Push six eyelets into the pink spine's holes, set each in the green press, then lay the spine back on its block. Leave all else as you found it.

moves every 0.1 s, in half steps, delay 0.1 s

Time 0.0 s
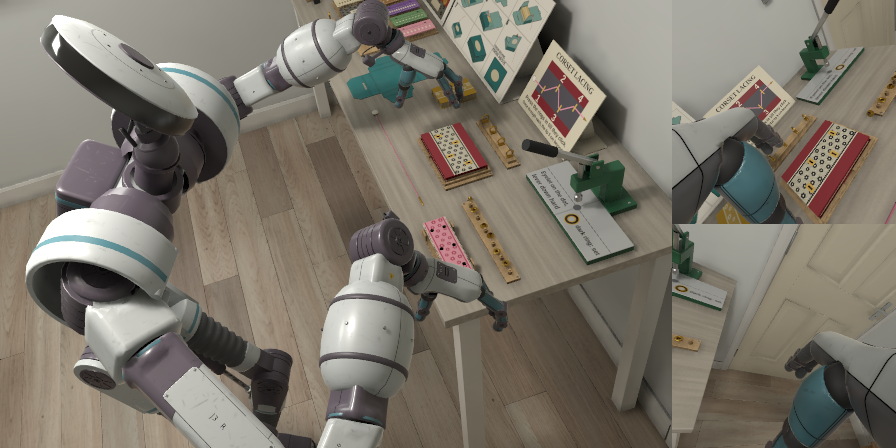C546 R509783453500600500599500484119t521486652i530630654m506630655e449750347 L507786619500600500401500515119t521513652i530370654m506370654e377776630

hold
R500492500e495514507 L500494500
R502476501e485530518 L502478501e499482502
R502458501499500497500e477528526 L503460499499500497500e499464502
R503446499e474516529 L503446499e501454503
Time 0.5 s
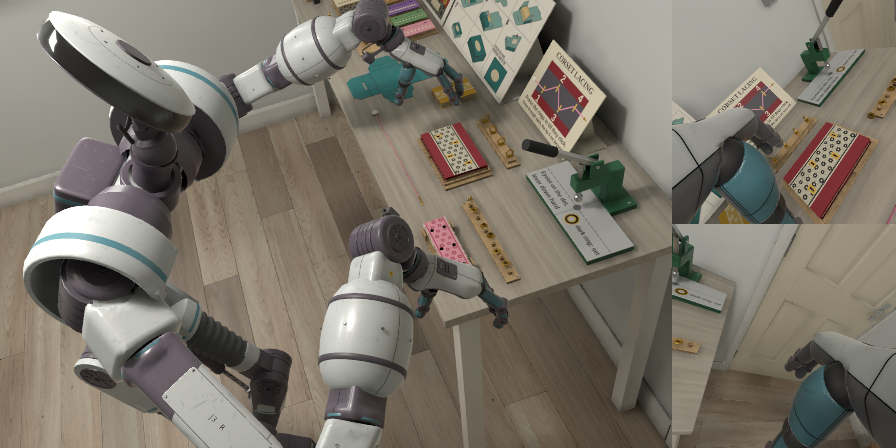C546 R509779453500600501599500485119t521486652i530630654m506630655e448753349 L507783619500600500401500515119t521513652i530370654m506370654e377775630

R500438500499500497500e475508533 L500438500501500498500e502450505
R500442500e476498529 L500442500e503450503
R500452500e474486522 L500452500e500456500
R500458500e473480522 L500458500e498458499
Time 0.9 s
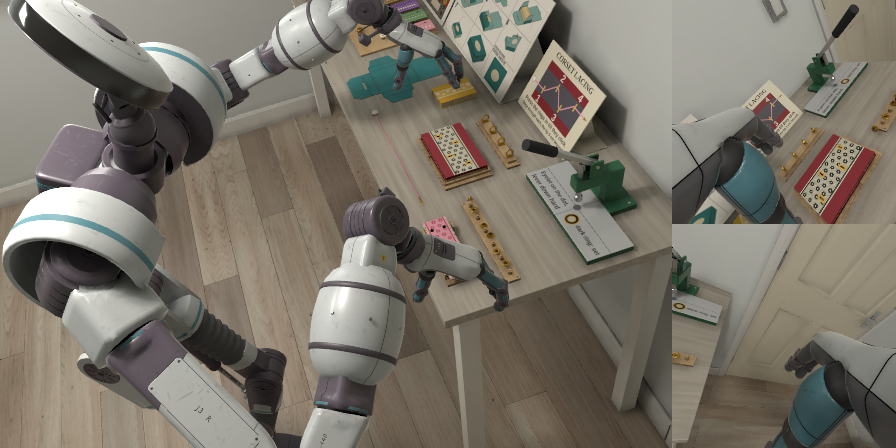C546 R510766452501600500599499485119t521486652i530630654m506630655e443754355 L507770619502600500401502515119t521513652i530370654m506370654e378764631

R500460500e471478521 L500458500e498456499
R500460500e467482524 L500458500500500500500e497456501
R497466501e463490529 L498464499e497458501
R497480501e456496530 L498478499499500502500e496462500
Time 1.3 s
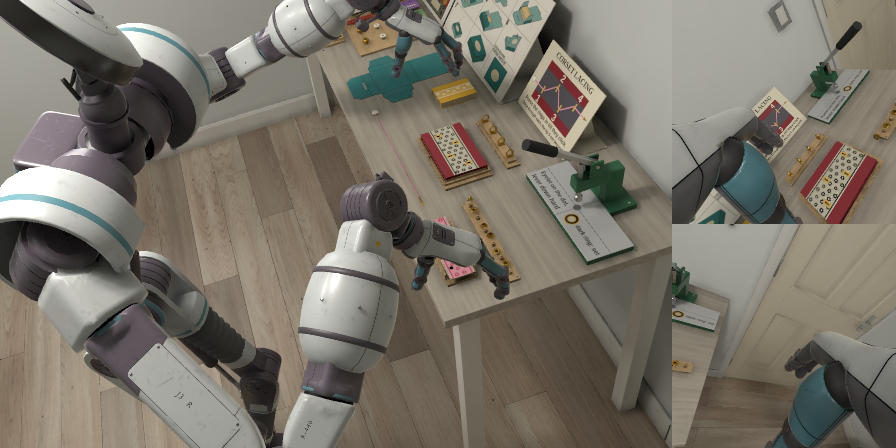C546 R510756452501600500599499485119t521486652i530630654m506630655e435749362 L507760619502600499401502515119t521513652i530370654m506370654e378753631

R497504501499500502500e457514533 L497500501500500504500e494474500
R497514501e474522524 L497508501
R498514499499502502500
hold
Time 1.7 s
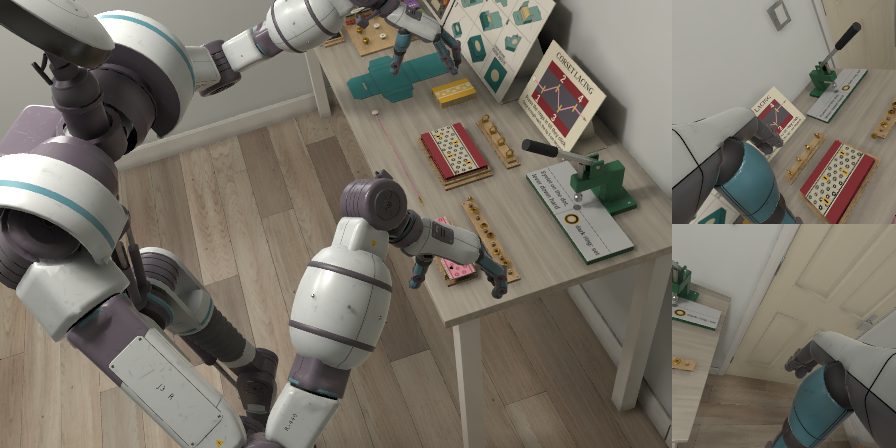C546 R509758453499600500599501484119t521486652i530630654m506630655e429752366 L506761619499600500401500515119t521513652i530370654m506370654e377750631

R502488501501500498500 L502492501
R500494500
Li499500500m500502500
R500498500 L500498500i497500500m500524498
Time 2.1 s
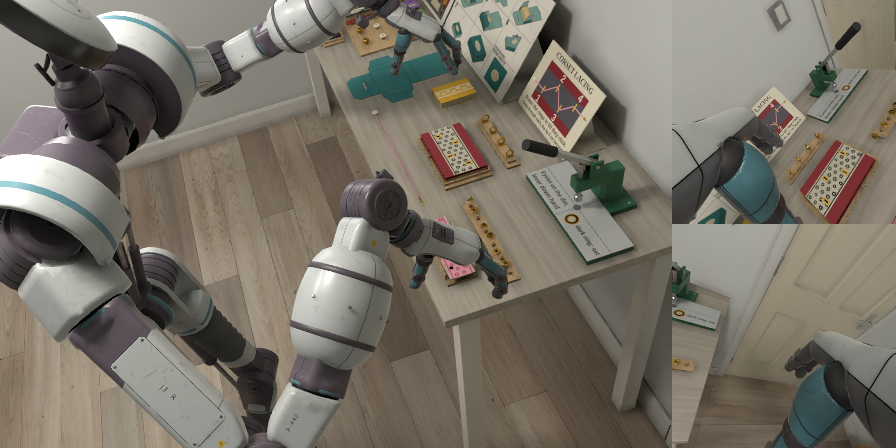C546 R509757452500600501599500484119t521486652i530630654m506630655e429752366 L507761619500600500401500515119t521514652i530370654m506370654e377750631

Li494500500m500554482
Li493500499m502566454
Lm503547449
Lm502520464
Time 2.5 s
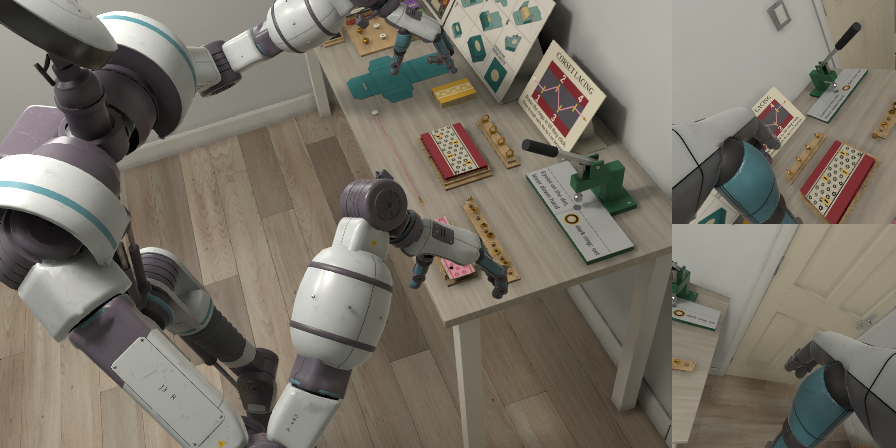C546 R509757453500600500599500484119t521486652i530630654m506630655e429752366 L507761619500600500401500514086t521514652i522374654m508441612e377750631

hold
Lm500502492
Lm500500494
Ri499500500m500498500
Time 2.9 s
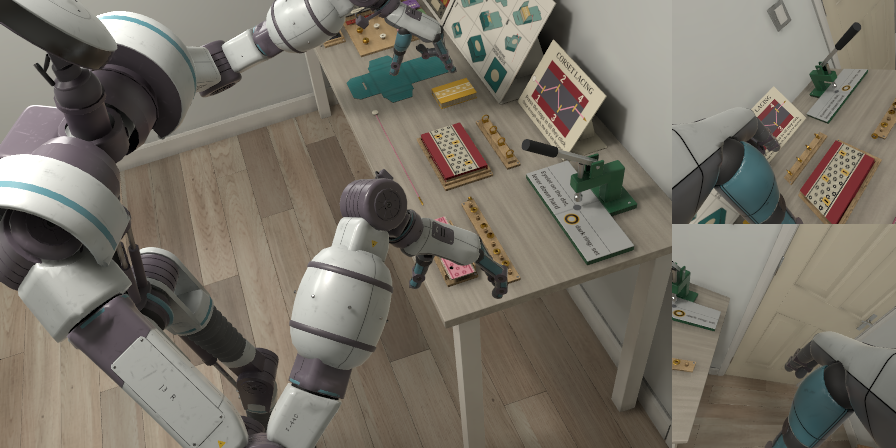C546 R509757453500600500599500484119t521486652i530630654m506630655e429752366 L507761619500600500401500515083t521514652i522374654m508446594e377750631

Ri497500500m500476498
Ri494500500m500446482
Ri493500499m502434454
Rm503453449
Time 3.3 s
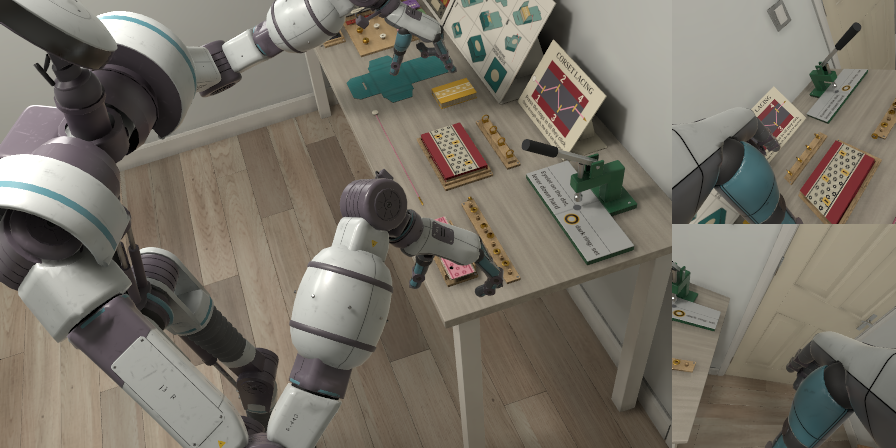C546 R509757453500600500599500484094t521486652i524628653m506574634e429752366 L507761619500600500401500515083t521514652i522374654m508446593e377750631

Rm502480464
hold
Rm500498492
Ri499499500m500500494 Li500501500
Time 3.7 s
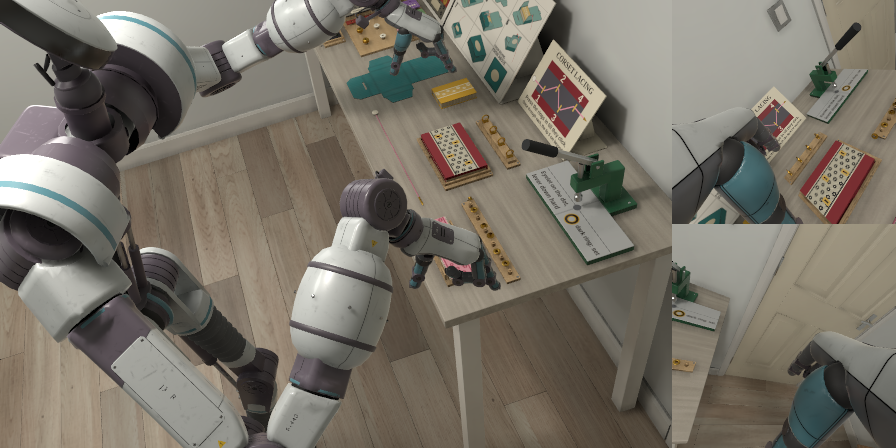C546 R509757453500600500599500484083t521486652i522626654m508554597e429752366 L507761619500600500401500515083t521514652i522374654m508446593e377750631

R492510486500496500500t500503501i499496501 L499502480500502500500t500497501i500504501
R479526466500490500500t500507501i500494500 L497508452500504500500t500493501i499506500
R466542444500484500500t500510501i500493499 L496514421500506500500t500490501i499506499
R456552430500478500500t500511500i500492499 L495516402500508500500t500489500i500505498
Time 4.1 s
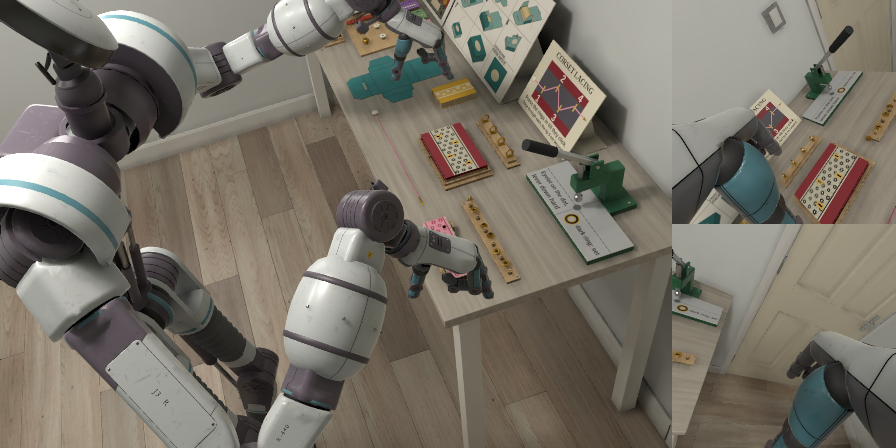C546 R506761448500600500599500489074t522492653i521618656m508554593e425753362 L507762613500600499401500516073t522508653i521384657m508446593e377751631

R453558422500476500500t500510500i500492499 L494518391500510500500t500490500
R451562421502476501500t500510500i500491500 L495520389500510500500t500490500i500504499
R452560424503476499500t500510500i500490495 L494520391500510500500t500490500i500507500
R454556429503476499500t500509499i501489490 L494520393498510499500t500490499i500510496
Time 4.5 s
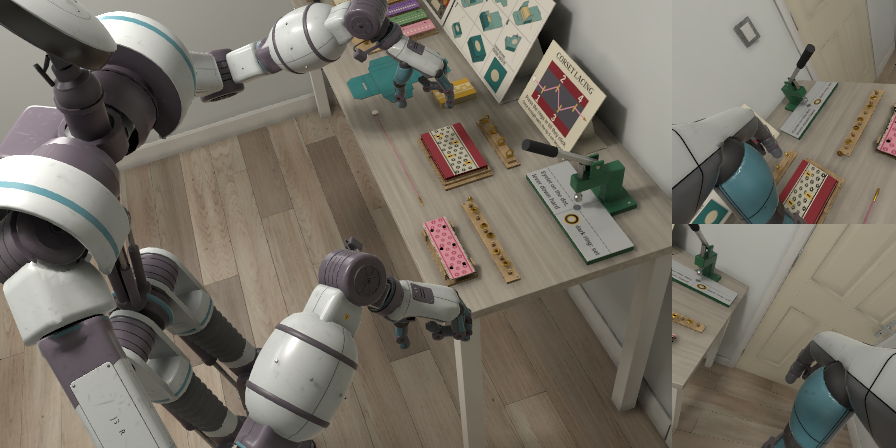C546 R495775430500600500600500508053t522506653i521604653m508554593e398750340 L505767588500600501403500524054t522494653i522391655m508446593e380754628

R461546438500480500500t500510493i502490485e415456436 L494520391498510499500t501490493i501511490
R471536453500486500500t502512485i503491486 L494520391498510499500t502489485i502510486
R484524470502492501500t502510482i502492491 L496520392498510499500t502490482i502508485
Rt502507487i502491496 L496522392499510502500i502508491e540530468
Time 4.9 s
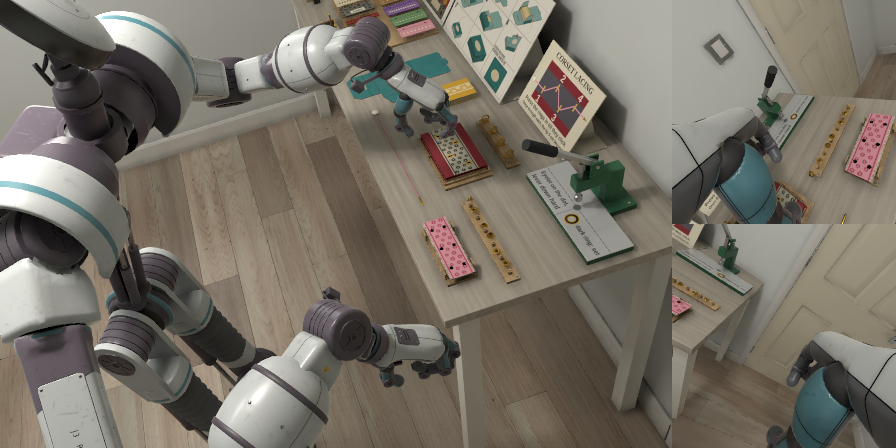C546 R489782420501600500598499520031t524521639i525591636m508554593e384742330 L504771565500600500405500530032t524479639i524407639m508446593e386758624

R499502497t500506494i501494499 L496520392499510502500t500494494i501509496
Rt500508498i501495500 L496520392498510499500t500492498i501510499
Rt500509499i500495500 L494520391498510499500t500490500i501506500
Rt500507500 L493520390498510499500t500493500i500505500
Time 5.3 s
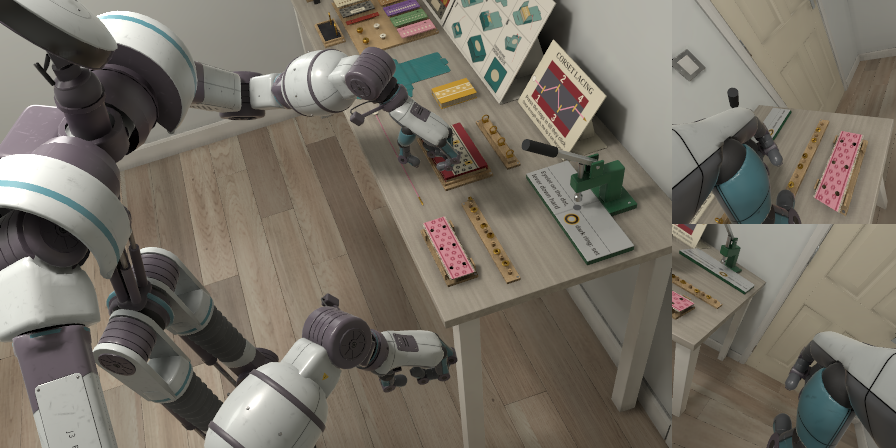C546 R489783420500600500598500520020t524529633i526584635m508554593e384742330 L504775544500600500407500536020t524471633i525417635m508446593e393763617

Rt500502500 L494520391498510499500t500498500i500502500
Rt500501500i500499500 L494520391498510499500i500502500e539540438
Rt500502500 L495520395500510500500t500499500e538540435
Rt500499500 L493518399500510500500t501500500e535536436
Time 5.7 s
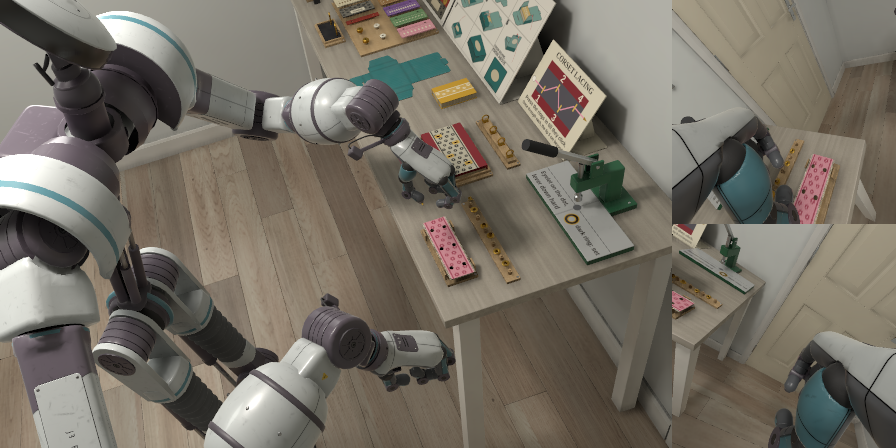C546 R489783420500600500598500520013t524534633i526581635m508554593e384742330 L502780519500600501410500544014t524467633i526420636m508446593e404773602

Rt501502499i501496499m500500499 L494516414498508499500t501497499i501504499m500500499
Rt500501500i500499500m500500501 L497512435498506499500t500499500i500500499m500500501
Rt500502499i500498499m501500500 L498506461498504499500t500498499i500501499m501500500
Rt500501501i500502501m500500501 L500502483t500499500i500498500m500500501
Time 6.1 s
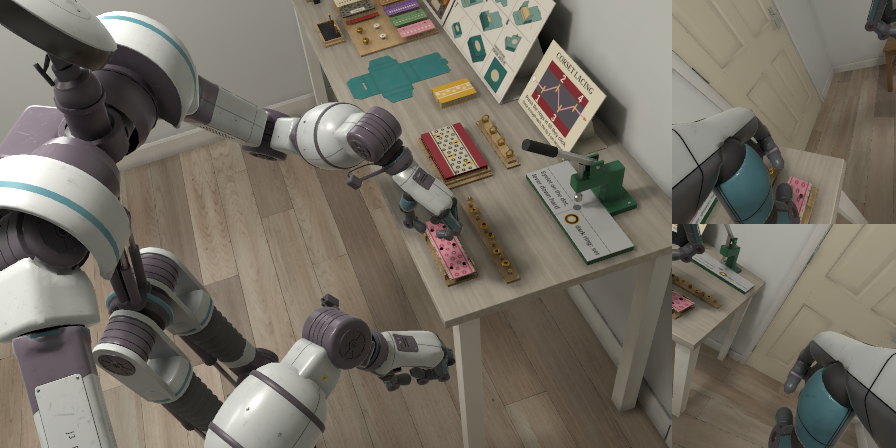C546 R489783420500600500598500520011t524535633i526579635m508554593e384742330 L502783505500600501412500548011t524465633i526421635m508446593e408777594

hold
L499500502
hold
hold
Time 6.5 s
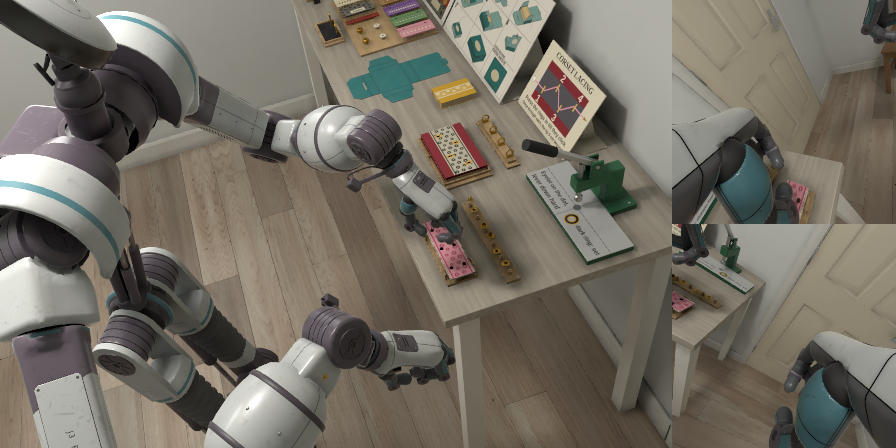C546 R489783420500600500598500520011t524536634i526580635m508554593e384742330 L502783504500600500412500548010t525464633i526420635m508446593e409778593

hold
B501500501
B504501510
B510502525
B517504541
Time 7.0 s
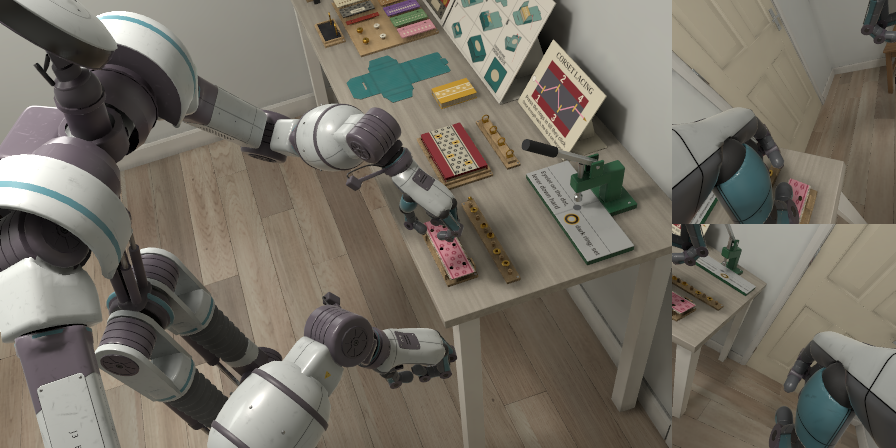C546 R492782424501600501597499523011t524536634i526580636m508554593e390742331 L502782508501600500411501545010t525464633i526420635m508446593e407778594

B523505555
B527506565
B529507570
B529507571
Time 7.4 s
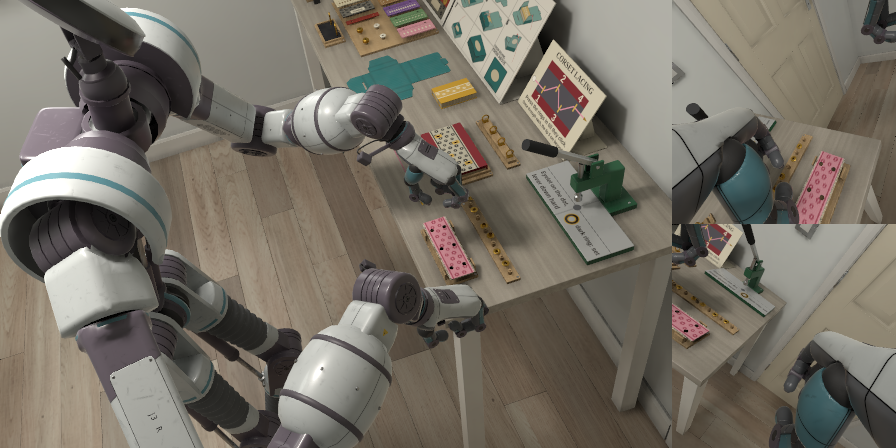C546 R512783450500600501592500540011t524536634i526580636m508554593e428742340 L507783534500600500404500528010t525464633i526420635m508446593e397778602

B527507568
B524506561
B520505549
R498498499 B514503535
